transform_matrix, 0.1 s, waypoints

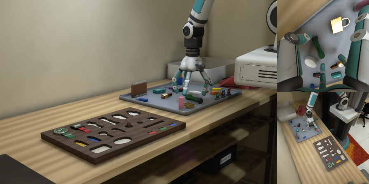R 455 -169 835, 0 1 -100, 99 -13 0, 104, tips 0 -60 146, 113 -37 129, 35 48 147, -35 48 147, -113 -37 129. Base. Camera -108 1140 1179, 52 -82 -24, -85 -53 -1
matrix: 0.128 0.992 0.000 0.455 0.992 -0.128 0.008 -0.169 0.008 -0.001 -1.000 0.835; gripper: 0.104; thumb: 0.000 -0.060 0.146; index: 0.113 -0.037 0.129; middle: 0.035 0.048 0.147; ring: -0.035 0.048 0.147; little: -0.113 -0.037 0.129
base: 0.000 0.000 0.000

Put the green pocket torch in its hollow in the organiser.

matrix: 0.119 0.993 0.003 0.455 0.993 -0.119 0.003 -0.170 0.003 0.002 -1.000 0.831; index: 0.113 -0.037 0.130; middle: 0.035 0.049 0.147; ring: -0.035 0.049 0.147
